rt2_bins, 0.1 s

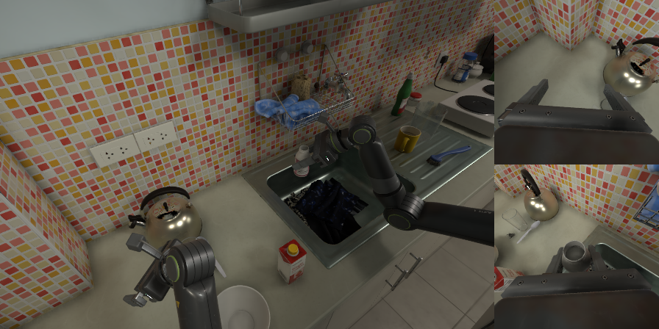R 683 42 217, 56 52 -64, 68 -73 0, 44. L 599 552 194, 57 41 -71, 59 -81 0, 110. Camera 227 488 759, 65 -37 -66, -53 -84 -5

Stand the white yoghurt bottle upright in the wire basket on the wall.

0 128 111 137 128 128 118 159 128 128 128 128 128 128 0
